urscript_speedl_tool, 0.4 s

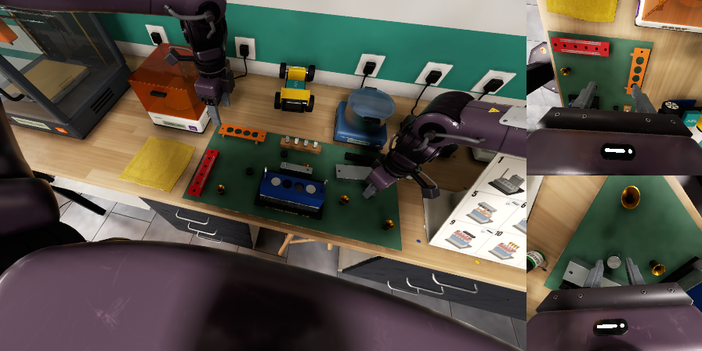R 319 550 277, 0 100 0, -86 0 -51, 40. L -116 413 451, 0 100 0, 24 0 97, 66. Base. Camera 1358, 0 86 51, 100 0 0

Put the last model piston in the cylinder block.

speedl(in_tool([-0.002, 0.000, 0.019, 0.00, 0.00, 0.00]), a=5) # right
rq_move(163) # right
speedl(in_tool([0.000, 0.000, 0.000, 0.00, 0.00, 0.00]), a=5) # left
rq_move(101) # left
set_base([0.000, 0.000, 0.000])
